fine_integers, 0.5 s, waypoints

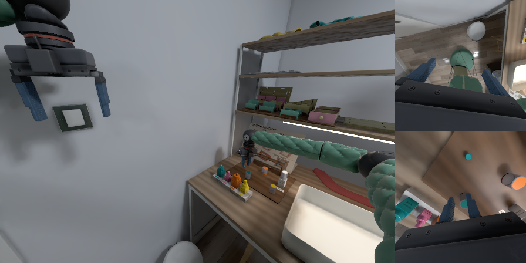R 797 -560 95, -1 1 -100, -15 -99 -1, 28. L 498 152 563, 0 0 -100, 0 -100 0, 110. Base. Camera 151 -28 627, 90 -26 -35, -27 -96 0
79714,-56018,9539,-31235,2380,138,2790,49801,15248,56291,-31390,-7,22,11000,0,0,0

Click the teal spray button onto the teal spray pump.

87087,-61145,5042,-31323,1741,98,2790,49887,15249,56259,-31391,-8,49,11000,0,6,-1
